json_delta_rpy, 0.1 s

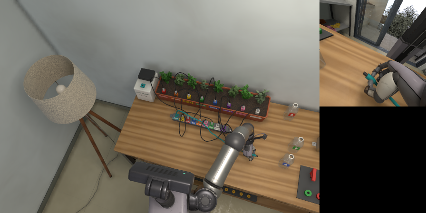R 358 -451 860, -3 -43 -90, -90 41 -16, 1, tips 15 29 89, 17 49 91, 5 37 59, -8 34 53. Base. Camera -100 -152 2460, 44 15 -89, 3 -99 -15

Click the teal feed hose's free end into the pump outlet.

{"arm": {"position": {"x": -12.6, "y": 10.2, "z": 15.7}, "grip": 0.00, "thumb": {"thumb_x": 1.0, "thumb_y": 0.6, "thumb_z": -1.1}, "index": {"index_x": 1.1, "index_y": -1.9, "index_z": -1.8}, "middle": {"middle_x": 0.0, "middle_y": 0.0, "middle_z": -1.5}, "ring": {"ring_x": 0.0, "ring_y": 0.0, "ring_z": -1.5}}}
